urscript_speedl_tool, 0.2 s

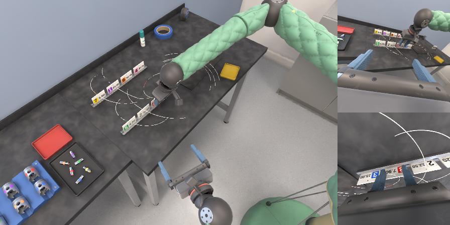R -41 770 606, -24 95 20, -66 0 -75, 44. L 25 670 288, -45 21 87, 88 -7 47, 110. Camera 826, -1 82 57, 100 1 0

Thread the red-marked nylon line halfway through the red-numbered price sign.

speedl(in_tool([0.002, 0.003, 0.000, -0.02, 0.02, 0.01]), a=5) # right
rq_move(247) # right
speedl(in_tool([0.000, 0.000, 0.000, 0.00, 0.00, 0.00]), a=5) # left
rq_move(0) # left
